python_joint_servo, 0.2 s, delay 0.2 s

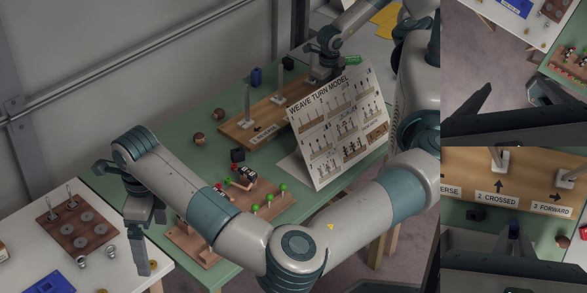R joints 66 98 -102 128 -112 60 72, 293 -525 63, 0 0 -100, -58 -81 0, 24. L joints 101 56 -84 87 -85 105 -147, 628 427 380, 0 0 -100, 0 -100 0, 128. Torso joints 780. Base. Camera 304 1227 1357, 16 -74 -65, -98 -17 -5
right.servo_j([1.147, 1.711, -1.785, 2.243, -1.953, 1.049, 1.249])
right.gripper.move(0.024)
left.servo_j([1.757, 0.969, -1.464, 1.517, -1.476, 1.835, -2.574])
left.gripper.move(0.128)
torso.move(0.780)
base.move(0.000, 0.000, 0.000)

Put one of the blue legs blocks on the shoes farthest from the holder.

right.servo_j([1.318, 1.749, -1.600, 2.131, -1.684, 1.310, 1.028])
right.gripper.move(0.015)
